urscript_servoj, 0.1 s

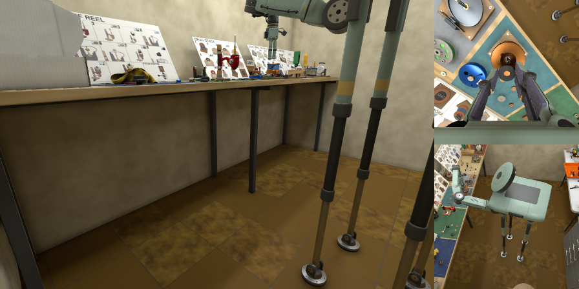R joints -20 107 85 84 74 97 59, 739 -223 916, 0 1 -100, -83 56 0, 33. Torso joints 585. Base. Camera -234 861 802, 78 -54 -30, -57 -82 -2
servoj([-0.3549, 1.8669, 1.4834, 1.4711, 1.2892, 1.6874, 1.0257])
rq_move(184)
set_torso([0.585])
set_base([0.000, 0.000, 0.0000])

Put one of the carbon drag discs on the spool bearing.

servoj([-0.3434, 1.8618, 1.4892, 1.5019, 1.2843, 1.6720, 0.9526])
rq_move(191)
set_base([0.000, 0.000, 0.0001])
